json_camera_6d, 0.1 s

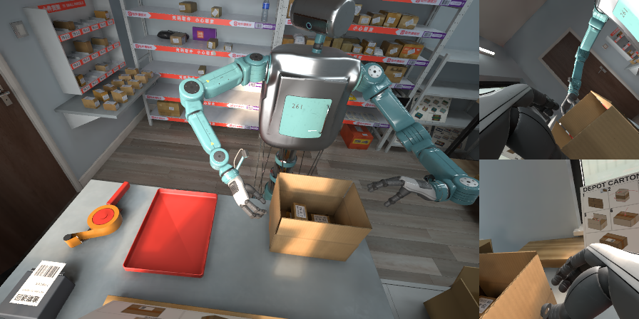R 78 161 751, 78 52 34, -11 65 -76, 29, tips 15 25 124, 21 69 125, 4 69 125. L 472 122 737, -69 50 53, 72 56 41, 96, tips 15 12 123, 21 -106 124, 4 -106 126. Base. Camera 797, 6 -75 -66
{"right": {"position": [0.078, 0.161, 0.751], "rotation": [0.616, -0.554, -0.560, -0.106, 0.646, -0.756], "gripper": 0.029, "thumb": [0.015, 0.025, 0.124], "index": [0.021, 0.069, 0.125], "middle": [0.004, 0.069, 0.125]}, "left": {"position": [0.472, 0.122, 0.737], "rotation": [0.096, -0.662, 0.743, 0.721, 0.560, 0.407], "gripper": 0.096, "thumb": [0.015, 0.012, 0.123], "index": [0.021, -0.106, 0.124], "middle": [0.004, -0.106, 0.126]}, "base": [0.000, 0.000, 0.000]}

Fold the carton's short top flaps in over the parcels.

{"right": {"position": [0.093, 0.164, 0.750], "rotation": [0.619, -0.549, -0.562, -0.106, 0.651, -0.752], "gripper": 0.030, "thumb": [0.015, 0.024, 0.124], "index": [0.021, 0.069, 0.125], "middle": [0.004, 0.069, 0.125]}, "left": {"position": [0.425, 0.122, 0.743], "rotation": [0.101, -0.656, 0.748, 0.722, 0.566, 0.399], "gripper": 0.096, "thumb": [0.015, 0.012, 0.123], "index": [0.021, -0.105, 0.124], "middle": [0.004, -0.106, 0.126]}, "base": [0.000, 0.000, 0.000]}
